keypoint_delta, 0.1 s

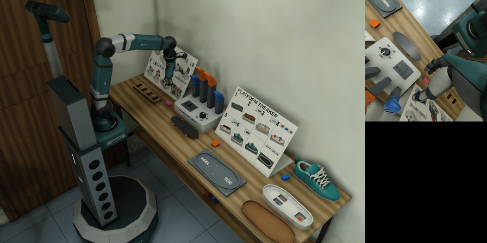R -51 1120 1667, 45 79 42, -57 61 -55, 71, tips 15 4 125, 22 89 125, 4 90 125. Base. Camera 1370, -1 66 76, 100 2 0

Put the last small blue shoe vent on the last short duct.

R497508498503499501497503495t500500500i500500500m500500500 B500500500
